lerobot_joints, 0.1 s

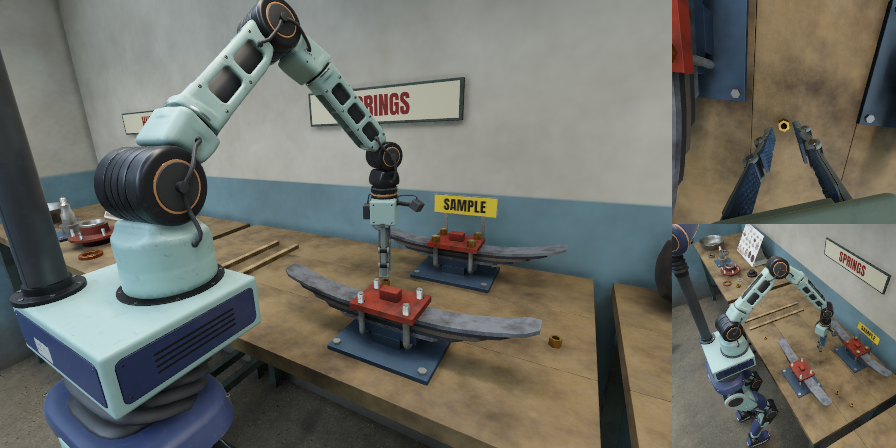R joints -5 45 -23 100 26 40 -144, 525 -107 56, -1 1 -100, -93 -36 0, 34. Torso joints 379. Base. Camera -233 -484 431, 79 54 -29, 55 -83 -6
{"j1.pos": -5.1, "j2.pos": 45.4, "j3.pos": -23.4, "j4.pos": 100.1, "j5.pos": 26.3, "j6.pos": 40.4, "j7.pos": -143.6, "grip.pos": 24, "t1.pos": 379.4, "forward.pos": 0.0, "left.pos": 0.0, "turn_left.pos": 0.0}

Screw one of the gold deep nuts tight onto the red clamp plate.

{"j1.pos": -5.5, "j2.pos": 45.9, "j3.pos": -24.0, "j4.pos": 99.8, "j5.pos": 27.2, "j6.pos": 40.5, "j7.pos": -140.8, "grip.pos": 24, "t1.pos": 379.4, "forward.pos": 0.0, "left.pos": 0.1, "turn_left.pos": 0.0}
